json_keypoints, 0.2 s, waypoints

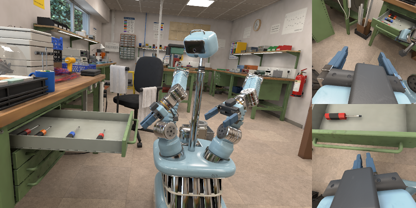R 324 -338 34, 18 -68 -71, -97 -26 0, 16. L 428 -33 112, 44 -80 -40, -88 -48 0, 94. Camera 1245 -346 344, -97 6 -22, 4 100 8
{"right": {"points": [301.7, -256.3, 118.5, 340.8, -333.7, 33.5, 306.3, -343.0, 33.7]}, "left": {"points": [376.1, 63.7, 160.0, 378.4, -60.2, 111.9, 478.5, -5.7, 111.5]}}

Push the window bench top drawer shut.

{"right": {"points": [301.7, -268.2, 119.0, 340.8, -345.6, 34.2, 306.4, -354.9, 34.3]}, "left": {"points": [376.0, 63.6, 160.2, 378.3, -60.1, 111.9, 478.4, -5.6, 111.6]}}
